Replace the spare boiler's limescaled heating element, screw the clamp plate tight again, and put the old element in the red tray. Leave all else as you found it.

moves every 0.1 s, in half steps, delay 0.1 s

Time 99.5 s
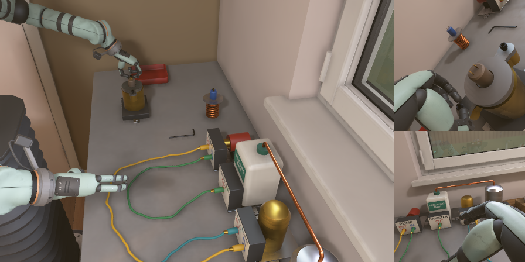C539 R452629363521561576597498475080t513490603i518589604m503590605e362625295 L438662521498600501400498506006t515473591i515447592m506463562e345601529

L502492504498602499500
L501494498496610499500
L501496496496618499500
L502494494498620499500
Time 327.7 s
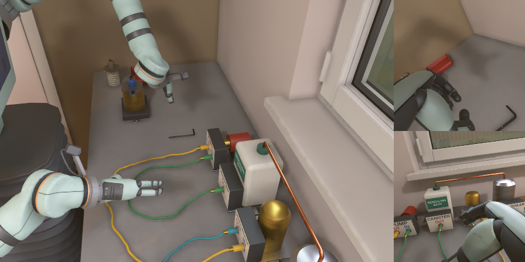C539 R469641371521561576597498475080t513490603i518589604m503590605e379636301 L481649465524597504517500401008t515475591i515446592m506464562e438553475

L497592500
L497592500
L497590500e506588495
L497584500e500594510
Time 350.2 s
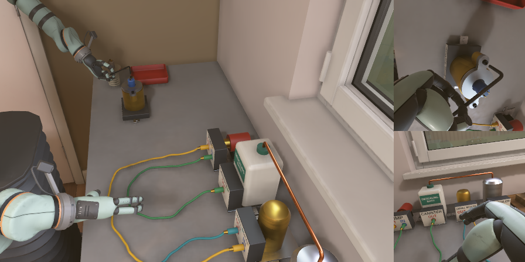C539 R459641359521562576597498475080t513490603i518589604m503590605e370635290 L427650506590504458502400495000t515469591i516457592m506462552e334575532

hold
L500504497503498500500
L501510496503494500500
L501510496
L500506497501498498500
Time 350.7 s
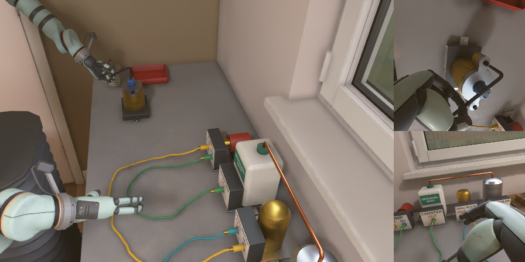C539 R459641359521562576597498475080t513490603i518589604m503590605e370635290 L427651505591504459502400494000t515469591i516457592m506462552e334577532

L498504499
hold
L500498497
L500498497
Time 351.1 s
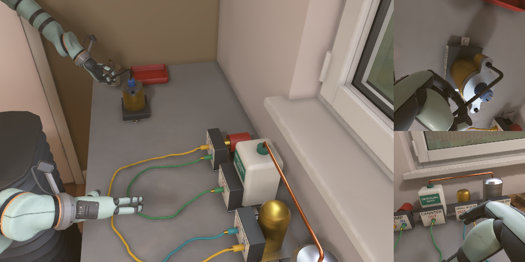C539 R459641359521562576597498475080t513490603i518589604m503590605e370635290 L427653505592503460501400494000t515469591i516457592m506462552e333580532

L498498499
L497498500
L498498499
L501498498
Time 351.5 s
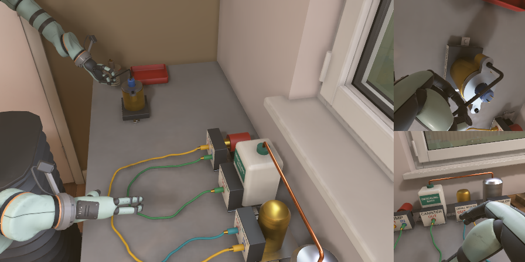C539 R459641359521562576597498475080t513490603i518589604m503590605e370635290 L427653505592503460501400494000t515469591i516457592m506462552e333580532

L498498499
L497498500
L498500499
hold
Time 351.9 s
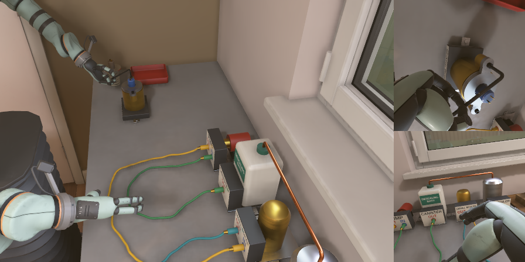C539 R459641359521562576597498475080t513490603i518589604m503590605e370635290 L427654505592503460501400494000t515469591i516457592m506462552e333580532

hold
L498498499
L498500499
hold
L500498500
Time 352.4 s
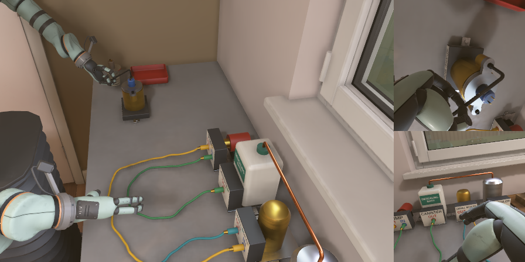C539 R459641359521562576597498475080t513490603i518589604m503590605e370635290 L427654505592503460501400494000t515469591i516457592m506462552e333581532

hold
L498498499
hold
hold
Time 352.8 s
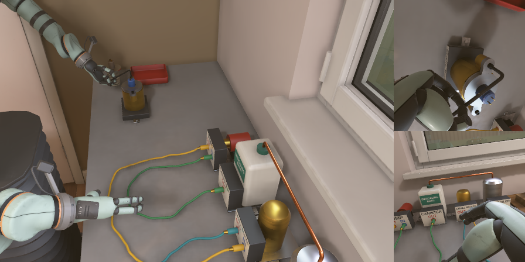C539 R459641359521562576597498475080t513490603i518589604m503590605e370635290 L427654505592503460501400494000t515469591i516457592m506462552e334581532

hold
L492496507500514500500
L487496515500530500500
L484496518500534500500
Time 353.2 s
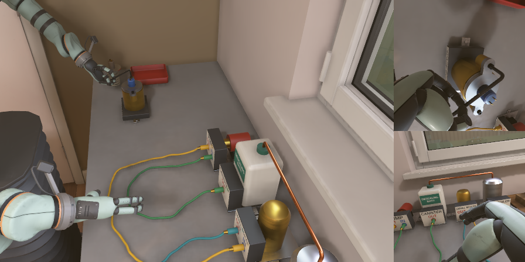C539 R459641359521562576597498475080t513490603i518589604m503590605e370635290 L426654506589503454501400494000t515469591i516457592m506462552e334580532

L486496519500534500500t501491495
L487496521500536500500t501489494i502510493
L487496521500536500500t502488493i503511492
L489496522500534500500t502486492i503513491
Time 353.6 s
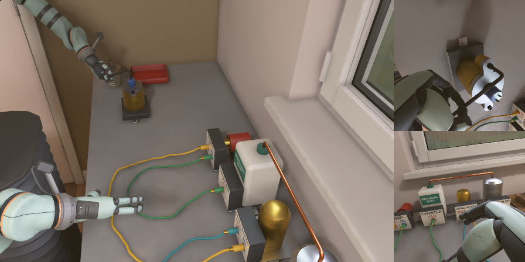C539 R459641359521562576597498475080t513490603i518589604m503590605e370635290 L423654510573503432499400494000t515469591i516457592m506462552e338576533

L491496523500534500500t502485490i503514489
L492498524500536500500t502483489i503515488
L495498521500532500500
L496496512502520501500i503515488
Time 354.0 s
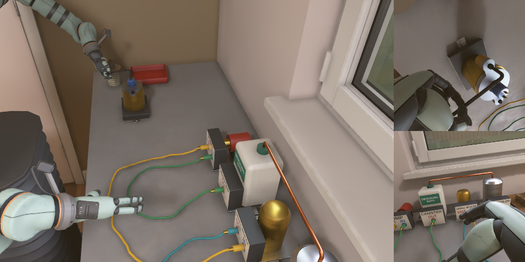C539 R459641359521562576597498475080t513490603i518589604m503590605e370635290 L420654514553503415498400495000t515468590i516457592m506462552e341580534

hold
hold
Lt502487492i503512491
L500496500500502497500t501492495i502508494
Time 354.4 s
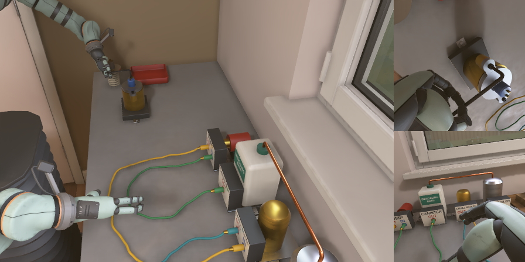C539 R459641359521562576597498475080t513490603i518589604m503590605e370635290 L420654515548504412498400495000t515468590i516457592m506462552e343582534

L498498509500514497500i502508495
L497498518500526500500
L498496523500532503500t501491495
L501496523500534500500t501489494i502510493
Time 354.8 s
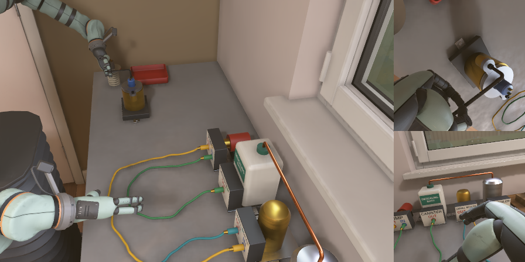C539 R459641359521562576597498475080t513490603i518589604m503590605e370635290 L419654518536503407497400495000t515469590i516457592m506462552e345585534

L502498521501536498500t502488493i503511492
L502498521501536498500t502486492i503513491
L503496522500534500500t502485490i503514489
L505496521500532500500t502483489i503515488
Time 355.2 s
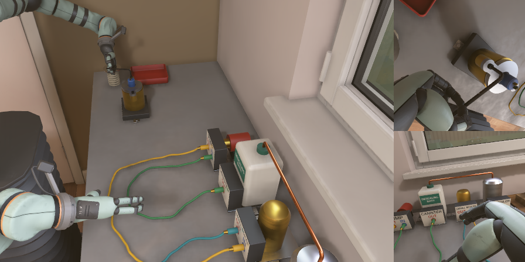C539 R459641359521562576597498475080t513490603i518589604m503590605e370635290 L419654523510503401495400496000t515469591i516457592m506462552e355592534

L503496512500520500500i504515488
hold
L498498499
Lt502487492i503512491
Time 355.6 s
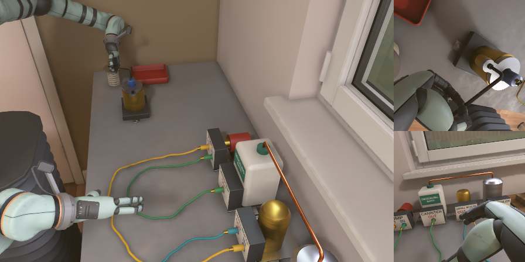C539 R459641359521562576597498475080t513490603i518589604m503590605e370635290 L419654525498503400495400497000t515468591i516457592m506462552e363595532

Lt501492495i502508495
hold
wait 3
L495498494500490500500
L493498485500478500500
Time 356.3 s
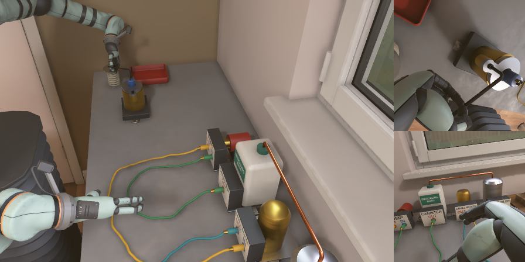C539 R459641359521562576597498475080t513490603i518589604m503590605e370635290 L419654525498503400495400497000t515469591i516457592m506462552e363595532

L493496480500472500500t501490494i502509494
L494494481500474500500t502488493i503510492
L497494488500484500500t502487492i503512491
L498494493t502485491i503513490
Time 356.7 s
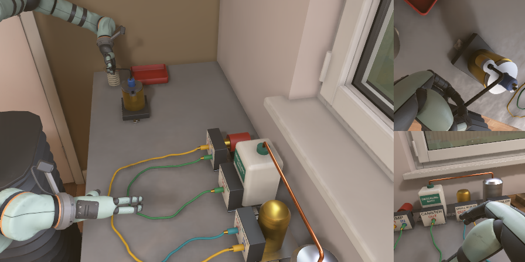C539 R459641359521562576597498475080t513490603i518589604m503590605e370635290 L419654521517503402496400496000t515469590i516457592m506462552e354591534

L497494498t501489494i502510493
L497492500t501492495i502507495
L498492499
L498492496
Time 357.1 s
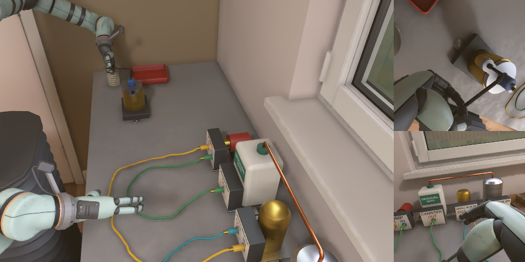C539 R459641359521562576597498475080t513490603i518589604m503590605e370635290 L419653522518503402496400496000t515469590i516457592m506462552e352590534

L500492497t501492496
L500492500
L500492500
L498490499
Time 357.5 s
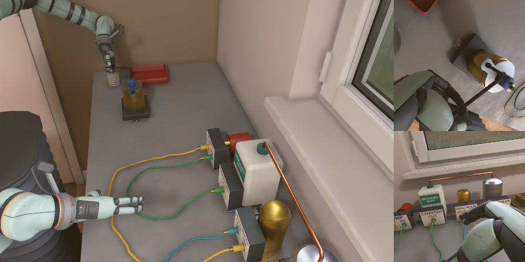C539 R459641359521562576597498475080t513490603i518589604m503590605e370635290 L419653521518503402496400496000t515469590i516457592m506462552e352590534

L497488498
L497488498
L500488497
L500488497
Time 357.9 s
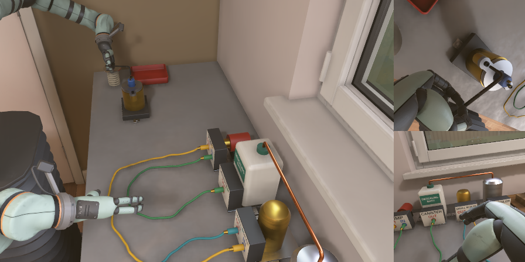C539 R459641359521562576597498475080t513490603i518589604m503590605e370635290 L419651521518503402496400496000t515469590i516457592m506462552e352588534

hold
L498494499
hold
hold
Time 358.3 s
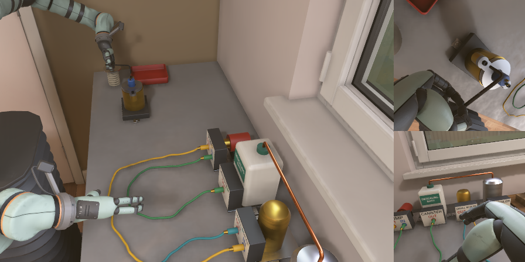C539 R459641359521562576597498475080t513490603i518589604m503590605e370635290 L419650521518503402496400496000t515469590i516457592m506462552e352588534

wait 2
L498496489502486501500
L500496480503474502500
L498496476503470502500t501491495i502508495
L499496474503468502500t501492496
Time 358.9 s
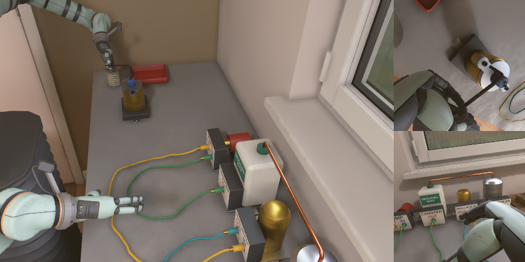C539 R459641359520562576597498475080t513490603i518589604m503590605e370635290 L420650520527504404497400495000t515469590i516457592m506462552e348585534

Re502500501 L501496476502466501500e477456498
L501496476502466501500
L502496477502466501500
L505496476500466500500
